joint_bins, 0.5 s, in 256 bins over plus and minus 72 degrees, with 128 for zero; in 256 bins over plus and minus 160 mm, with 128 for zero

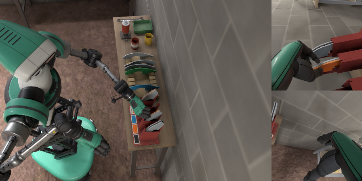R joints 32 108 9 126 99 -84 48, 368 -332 1249, 0 0 -100, 98 -21 0, 96, tips 15 -12 123, 21 106 124, 4 106 125, -13 107 122, -28 104 102. L joints 52 18 -53 95 26 -49 -31, 609 -52 1018, 76 6 -65, -20 97 -15, 5, tips 15 -32 124, 16 -61 126, 6 -43 70, -10 -40 62, -22 -39 58. Torso joints 302. Base. Camera 524 -739 2384, 0 52 -85, 100 5 4

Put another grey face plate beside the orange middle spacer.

128 128 128 128 128 128 128 255 128 128 128 128 128 128 128 128 128 128 128 128 128 128 128 126 144 135 147 147 115 127 14 128 128 128 128 128 128 128 128 130 128 128 130 128 128 129 128 128 128 128
